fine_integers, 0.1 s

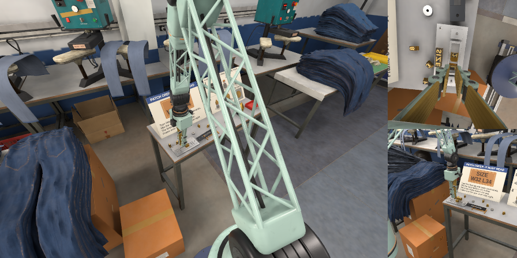R 703 -92 897, 0 0 -100, -99 -12 0, 15. Camera 53 171 1660, 65 -34 -68, -47 -88 0
70293,-9181,89673,-23529,20801,30,1457

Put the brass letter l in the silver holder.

70154,-9219,88373,-23783,20559,41,0
